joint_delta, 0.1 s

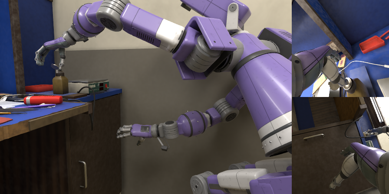R joints 75 -9 -89 68 -53 -33 53, 490 306 133, 77 27 -59, 7 87 49, 96, tips 15 -12 123, 21 104 125, 4 107 125, -13 107 122. L joints 4 124 24 67 73 -62 69, 610 632 496, 8 25 -97, -46 -85 -26, 71, tips 14 -4 124, 21 -91 125, 4 -91 125, -12 -91 122. Torso joints 175. Camera -426 656 492, 89 -43 -15, -44 -90 0

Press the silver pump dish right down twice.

R500499500498501501500500t500500500i499503499m500500500r500500499 L495498496502493505507501t501502500i500501500m500500500r500501500
